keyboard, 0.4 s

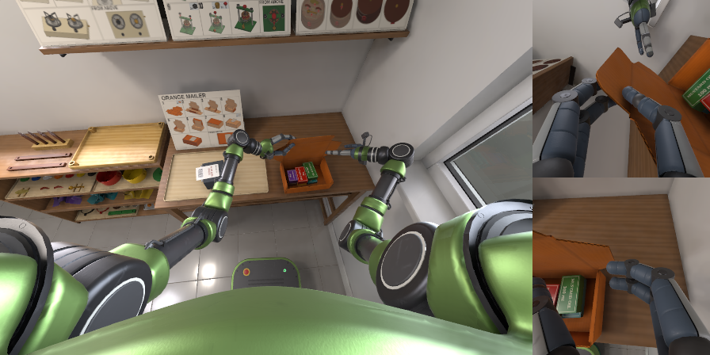R 382 661 540, -16 64 75, 98 0 21, 79, tips 0 -104 126, 12 -8 133, -12 -8 133. L 111 607 526, 97 -6 25, 15 93 -33, 8, tips 0 10 145, 12 -23 150, -12 -6 146. Base. Head -2 60. Camera 1665, 0 87 50, 100 0 0

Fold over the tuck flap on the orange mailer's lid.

R> x1 L> f23 w1 i35 j4 x8 thumb 0 -14 -8 index 0 16 -9 middle 0 15 -9
